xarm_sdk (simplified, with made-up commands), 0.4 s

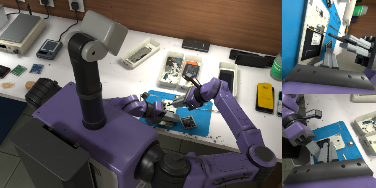R 481 -33 76, -16 69 -71, 98 22 0, 7. L 442 -57 33, 57 -67 -47, 23 -42 88, 0. Base. Camera -346 -445 1165, 54 39 -75, 58 -81 0
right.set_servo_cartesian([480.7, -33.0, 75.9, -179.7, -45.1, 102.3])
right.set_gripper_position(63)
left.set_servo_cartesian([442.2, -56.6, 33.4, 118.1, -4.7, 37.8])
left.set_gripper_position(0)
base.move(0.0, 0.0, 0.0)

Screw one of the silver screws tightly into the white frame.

right.set_servo_cartesian([480.9, -33.5, 76.3, -179.7, -45.1, 102.3])
right.set_gripper_position(0)
left.set_servo_cartesian([442.3, -56.4, 33.6, 118.1, -4.6, 37.8])
